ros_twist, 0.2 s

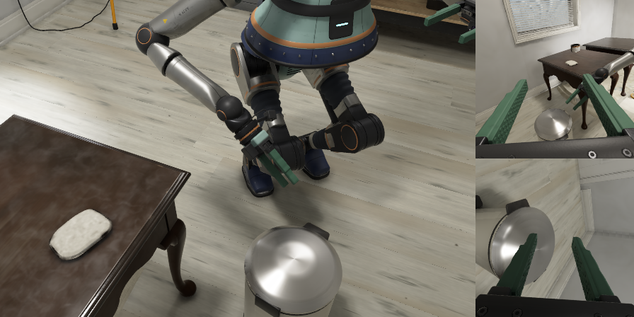R 394 -259 533, 71 40 -58, 60 9 80, 50. L 390 87 873, 16 -98 -7, -99 -16 -3, 80. Camera 996 -633 1327, -65 26 -72, 37 93 0

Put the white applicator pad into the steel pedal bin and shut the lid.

right_twist: {linear: {x: -0.024, y: 0.098, z: -0.168}, angular: {x: -0.50, y: -0.05, z: 0.46}}
right_gripper: {position: 0.050}
left_twist: {linear: {x: 0.000, y: 0.000, z: 0.000}, angular: {x: 0.00, y: 0.00, z: 0.00}}
left_gripper: {position: 0.080}
